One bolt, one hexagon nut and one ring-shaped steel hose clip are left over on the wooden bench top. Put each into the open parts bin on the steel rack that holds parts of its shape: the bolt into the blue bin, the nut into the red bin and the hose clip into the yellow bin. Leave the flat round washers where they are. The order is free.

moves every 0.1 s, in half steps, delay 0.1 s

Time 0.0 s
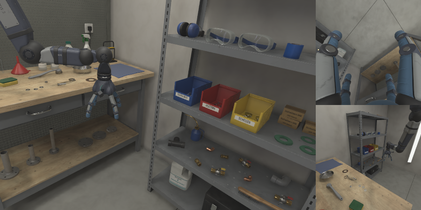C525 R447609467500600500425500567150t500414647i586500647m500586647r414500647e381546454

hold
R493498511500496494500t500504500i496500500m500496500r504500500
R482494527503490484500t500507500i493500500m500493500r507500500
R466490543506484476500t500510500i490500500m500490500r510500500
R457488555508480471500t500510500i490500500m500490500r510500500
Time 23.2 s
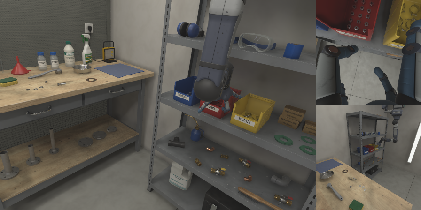C525 R588602495524587544534535413055t500459644i610500633m500530633r385500629e542550408

Rt500510493m500495500 B515548527
Rt500508497m500496500 B516552529
Rt500507499 B517555531
Rt500505500 B518558533
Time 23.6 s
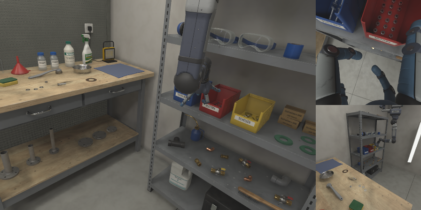C525 R565602512520587546541535416034t500472633i610500633m500522633r385500629e526550421

Rt500505500 B518561535
Rt500505500m500499500 B519564536
Rt500503498i504500497m500496498r501500501 B519566537
Rt500500499i505500496m500499500r500499500 B520567538
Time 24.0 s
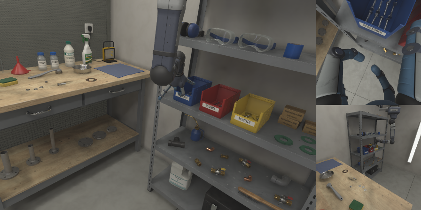C525 R533602530515587548550535421026t500478633i610500633m500520633r385500629e505550436

Rt500500499m500499500 B521569539
Rt500504499i500500499m500495498r502500502 B521570539
Rt500501501i501500499m500501501r500501500 B521570539
Rt500501501i502500498m500502501 B520570540
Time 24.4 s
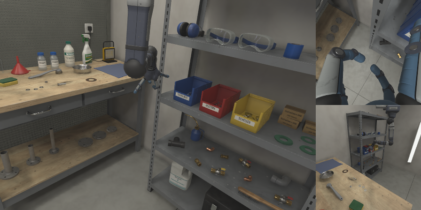C525 R495602548509587549559535427022t500480631i613500631m500517632r385500629e478550451

Ri503500497r500500499 B520570540
Ri504500496r499500499 B520569539
Rr497500498 B521568538
Rr497500498 B520566537
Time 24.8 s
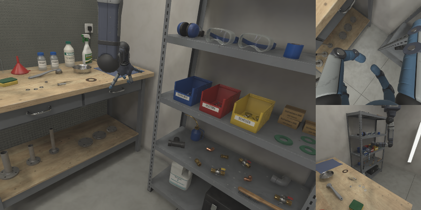C525 R455602560503587550567535435022t500481632i612500632m500519633r388500632e450550462

B519564536
B518562535
B518559534
B517556532
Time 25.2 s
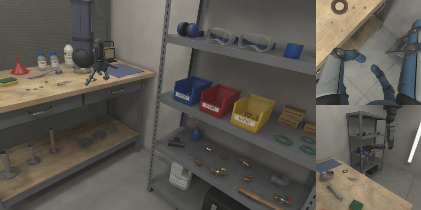C525 R417602567498587550574535443022t500481632i612500632m500519633r386500630e423550469

Rr498500498 B516553530
B515549527
B514544525
B513540523
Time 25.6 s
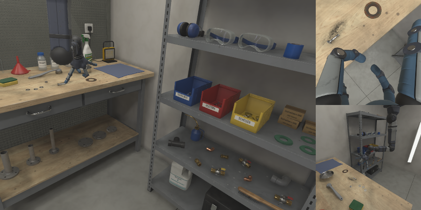C525 R384602570493587550579535450022t500481632i612500632m500519633r387500631e400550473

B511536520
B510531517
B508525515
B507520512
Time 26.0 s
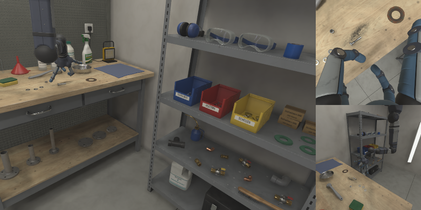C525 R362602570490587549582535455022t500481632i612500632m500519633r387500631e384550474

B505515509
B503510506
B502505503
hold
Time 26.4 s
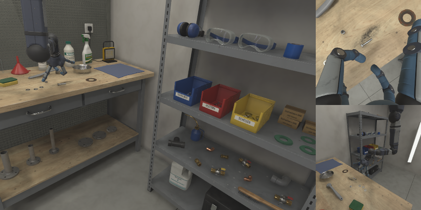C525 R353602570488587549583535457022t500481632i612500632m500519633r387500631e377550474

hold
hold
hold
R489522533488508501500
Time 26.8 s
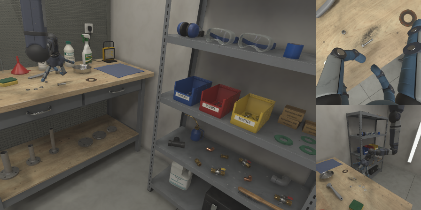C525 R352602570488587549583535457022t500481632i612500632m500519633r387500631e376550474

R479544566474516504500
R476554574468518501500
R486564551464516497500
R487568537462512495500
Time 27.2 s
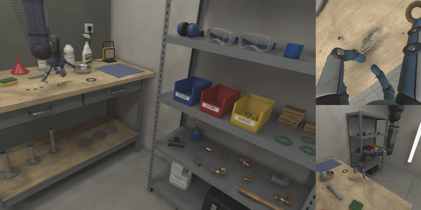C525 R349611580491593535578528444022t500481632i612500632m500519633r387500631e371551493

R494566528462510493500
R495558516466506493500
R497548508474502494500
R500536502482500495500
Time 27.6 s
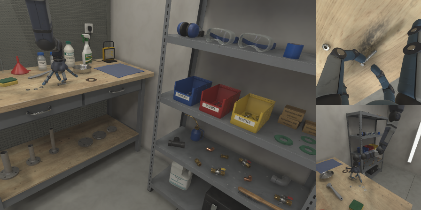C525 R347625586497599510574508434022t500481632i612500632m500519633r387500631e365545517

R500526498488500497500
R500514498
hold
hold
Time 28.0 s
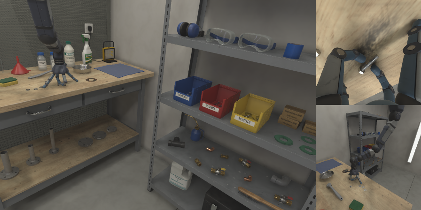C525 R347631586500600500574500433022t500481632i612500632m500519632r387500631e363541527

Rt500501500i503500497m500499500r498500498
Rt500505500m500495500
hold
Rt500504500
Rt500504500m500496500
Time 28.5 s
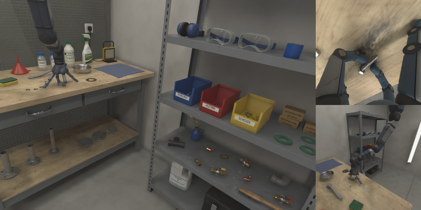C525 R347631586500600500574500433015t500485632i611500632m500516632r387500631e363541527

Rt500504501m500496501
Rt500504501m500496501
Rt500504500m500496500
Rt500501499i503500497m500498498r498500498
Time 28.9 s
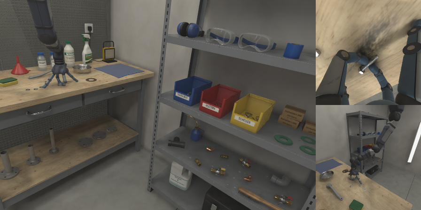C525 R347631586500600500574500433007t500489633i611500632m500512633r387500631e363541527

Rt500502497i500500499m500495496r501500501
R500502498t500503497i496500503m500494495r505500504
R500490498504500500500t500504497i494500505m500494496r507500506
R502478496510500503500i494500505r508500506
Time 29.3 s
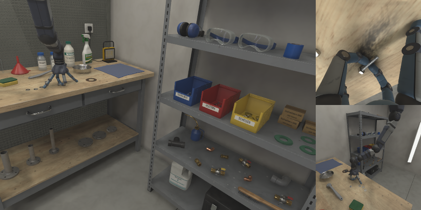C525 R347631586500600500574500433006t500489632i609500634m500511632r389500633e363541526

R511464491518500505500i496500503r506500505
R523448486526500506500t500503498i497500502r506500504
R546436474534496505500
R571428464540496501500
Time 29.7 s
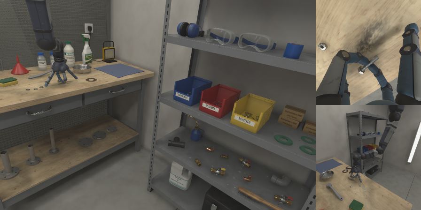C525 R349623585497599513574511434005t500490632i603500639m500511632r397500639e367547512

R592436457536502497500i499500501r498500499
R603448462531508494500
R611460465523516494500
R613470463517520491500
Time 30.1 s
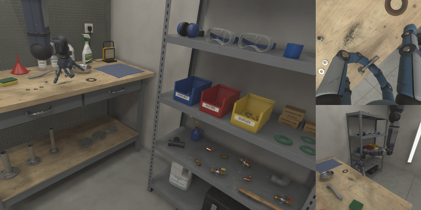C525 R368609577498592538574527438005t500490632i601500640m500511632r402500642e373551486

R613478465513524491500
R615484465509528491500
R618490461505530490500
R616494459503530490500
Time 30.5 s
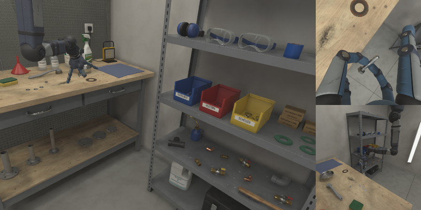C525 R392603569510588547564530429005t500490632i599500641m500511632r400500641e370550475

R602496460501528492500
R583498467498524494500
R550500480498514496500
hold
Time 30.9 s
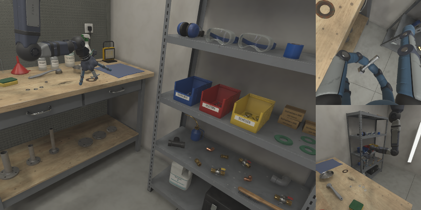C525 R414602561524587544550528418005t500490632i599500641m500511632r400500641e366550475

hold
hold
hold
hold
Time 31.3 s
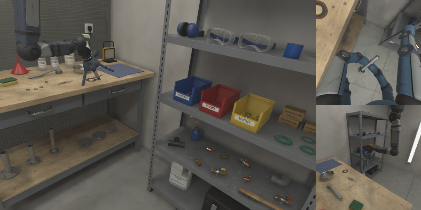C525 R416602560526586543549527417005t500490632i599500641m500511632r400500641e366550476

B499495499
B497487497
B494478494
B491470491
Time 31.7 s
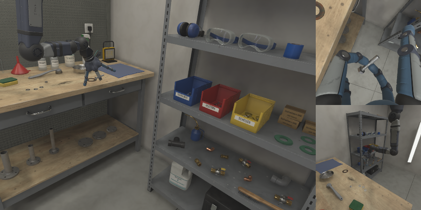C525 R420602560526586543548527417005t500490632i599500641m500511632r400500641e368550476

B489462489
R502500500 B488455488
B486449487
B484443485
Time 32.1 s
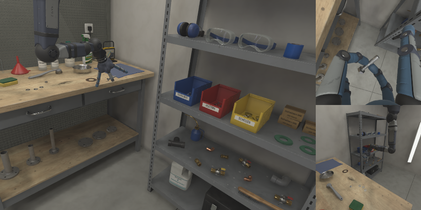C525 R441602559527586542545527415005t500490632i599500641m500511632r400500641e384550477

B483439483
B482436482
B482435482
B481434482
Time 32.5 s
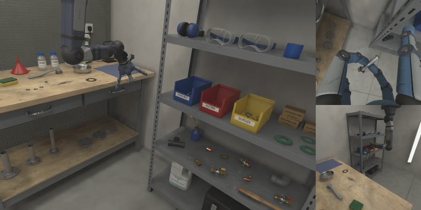C525 R473602557530586541541527413005t500490632i599500641m500511632r400500641e411550477

B481434482
B482436483
B483439484
B484443485
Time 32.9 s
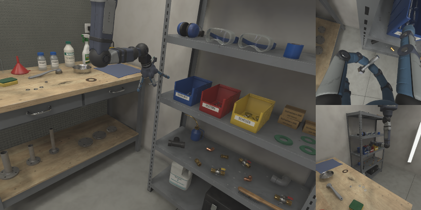C525 R506602552532586539536527411005t500490632i599500641m500511632r400500641e441550476

B485448486
B487454487
B489461489
B492469491
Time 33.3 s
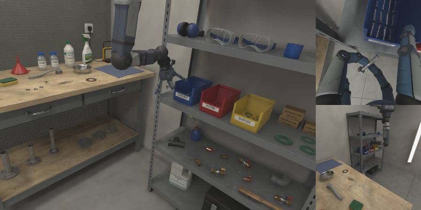C525 R532602548533586538532527409005t500490632i599500641m500511632r400500641e464550474

B494478494
B496486496
hold
hold
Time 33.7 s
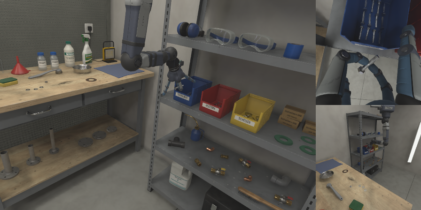C525 R542602545534586537531527409005t500490632i599500641m500511632r400500641e475550473

hold
hold
hold
R520498522
R543496544500498498500
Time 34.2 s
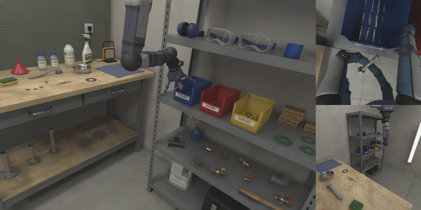C525 R541602545534586537531527409005t500490632i599500641m500511632r400500641e475550473

R552496554
R548504548
R546514548500500502500
R542526546496500504500
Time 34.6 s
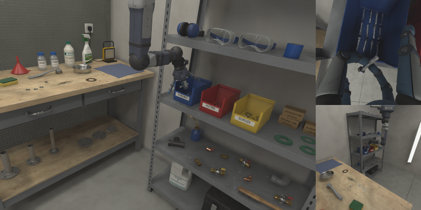C525 R551602556534586537532527409005t500490632i599500641m500511632r400500641e484551483

R529540534487496509500
R518548522481492514500
R511546511479492516500
R506538504477492516500
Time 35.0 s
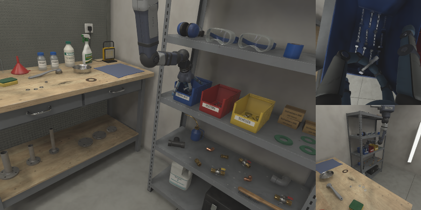C525 R558611563527591531533521408005t500490632i599500641m500511632r400500641e496549495

R500534502477492516500
R500530500479490516500
R500524500481492514500
R500520500483494513500m501496498
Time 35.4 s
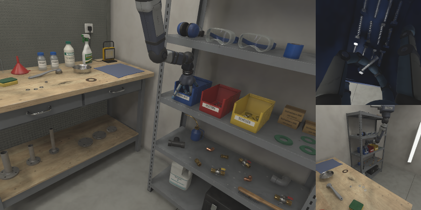C525 R558619563514598516537510408005t500490632i599500641m500511632r400500641e505545505

R498516500487494511500t500501499m500498499
R500510500491496507500t500499500i501500500m500501500
R500506498496498504500
R500502500t500499500
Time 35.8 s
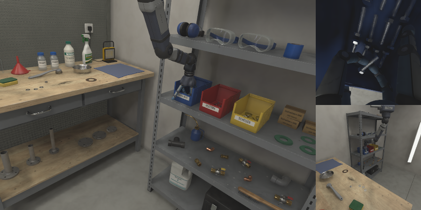C525 R558623563506600506540503409007t500489632i599500641m500512632r400500641e511541512

Rt500499500m500501500
Rt500496500i506500496m500504500r495500496
Rt500493500i510500493m500506500r494500496
Ri510500492r489500491
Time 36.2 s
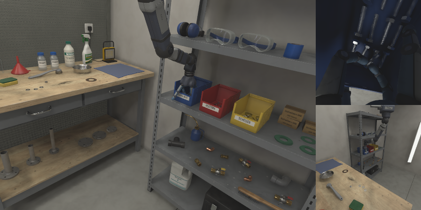C525 R558623563505600506541503409010t500487632i601500640m500513632r399500640e511541512

Ri508500494
Rr493500495
hold
Ri504500496r496500497
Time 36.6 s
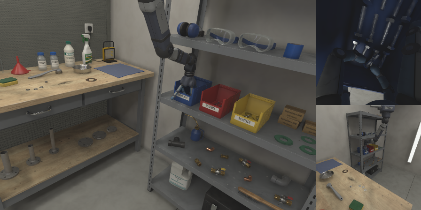C525 R558623563505600506541503409021t500481632i609500634m500518632r393500636e511541512

Ri504500496r495500495
Rr495500496
R500498500
R502490502506500495500
R504482504513502487500r497500497
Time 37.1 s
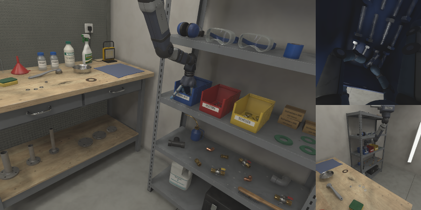C525 R558623563505600506541503409021t500481632i610500633m500518632r388500632e511541512

R505472506522504482500
R507460511530508476500
R506454504534512475500r497500497
R502450502534518479500
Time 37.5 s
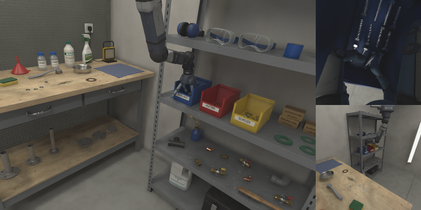C525 R560616565519596521538512409021t500481632i610500633m500518632r388500632e503546503

R495446494531524488500
R482446480528528496500
R460462455518528505500
R443478437507524513500
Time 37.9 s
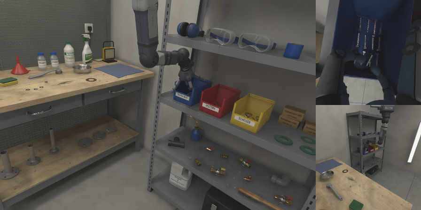C525 R559605564533587537525530408021t500481632i610500633m500518632r388500632e492550491

R434492426503514508500
R429502430t500498501m500503501
R411506457500490500500t500497501
R398502492500476500500m500503500
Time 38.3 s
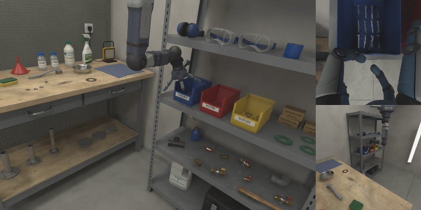C525 R545602549533587537512535407022t500481632i610500633m500519632r388500632e478551477

R390502517500464500500m500502500
R389502531500460500500
R387500535500458500500
R387500535500456502500
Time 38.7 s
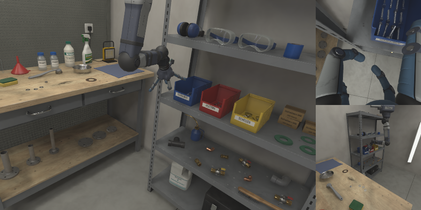C525 R522602551524587544534535413027t500478633i610500633m500522633r388500632e474548465

R385502531500454502500
R383500529500454502500
R382500522500454502500
R382500521502456502500
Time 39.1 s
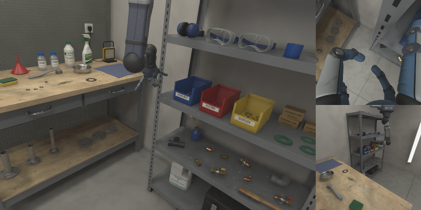C525 R497602557508587549561534428028t500478633i610500633m500522633r388500632e481548461

R380502514502456502500
R381500510500456500500
R381500504500458500500
R382500498500460502500
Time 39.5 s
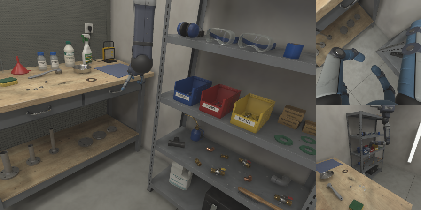C525 R471602560492587549581534452028t500478633i610500633m500522633r388500632e488549464

R394500493500464502500
R414500493500470502500
R450500494
R482500499
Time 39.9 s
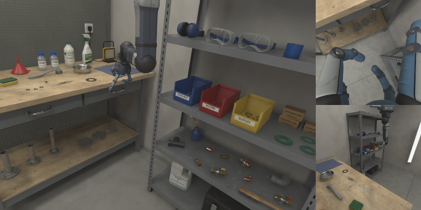C525 R448602559479587545590535475028t500478633i610500633m500522633r388500632e490550470

R496500500500498500500
R500500500
hold
hold
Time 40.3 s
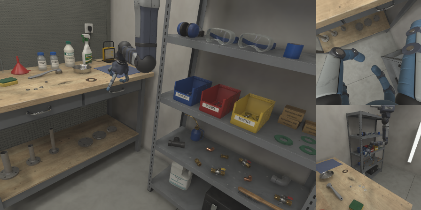C525 R446602559478587545591535477028t500478633i610500633m500522633r388500632e490550471

B502505501
B506513504
B511522507
B515530510
